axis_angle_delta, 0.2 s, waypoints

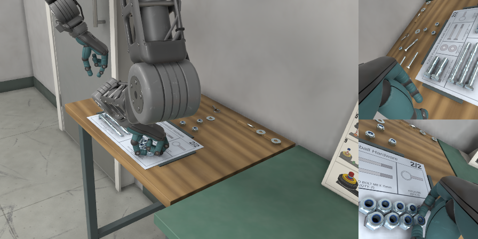R 174 -124 -1, 0 1 -100, 88 -48 0, 7, tips 18 31 107, 18 61 108, 7 45 62, -10 43 56. L 182 246 129, -8 5 -100, -84 54 10, 4, tips 15 -33 124, 16 -61 126, 6 -44 74, -10 -40 66. Base. Camera -296 -847 568, 55 70 -46, 80 -59 5

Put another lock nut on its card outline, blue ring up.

right position: 0.0 0.0 0.3; gripper: 0.9; thumb: 0.0 -0.2 0.0; index: 0.0 0.2 0.0; middle: 0.0 -0.1 0.1; ring: 0.0 0.0 0.0
left thumb: 0.0 0.0 0.0; index: 0.0 0.1 0.0; middle: 0.0 0.0 0.0; ring: 0.0 -0.1 -0.1
base: 0.0 0.0 0.0
